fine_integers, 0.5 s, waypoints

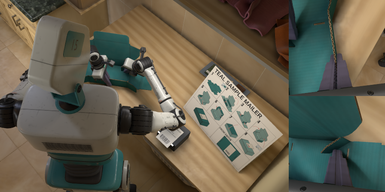R 531 -138 25, 39 40 -83, -10 -87 -47, 0. L 446 -52 19, -3 -24 -97, -99 11 0, 3. Base. Camera -417 -262 1430, 49 1 -87, 6 -100 2
53080,-13772,2476,-26158,2700,-5029,0,44635,-5201,1904,19665,-21968,2452,273,0,0,0

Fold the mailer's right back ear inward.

54433,-12894,2676,-25932,2671,-4814,32,44574,-5262,1121,19689,-21977,2424,0,28,-3,0
